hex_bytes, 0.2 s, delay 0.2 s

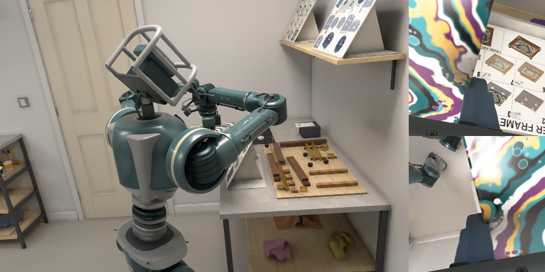R -19 454 1208, 0 100 0, 5 0 100, 0. L -10 455 1465, 35 94 -1, 4 -1 100, 0. Base. Camera 770, -3 33 94, 99 11 0

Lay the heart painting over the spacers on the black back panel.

800800800800800800FD4800800800800800800FFF7DC85D800
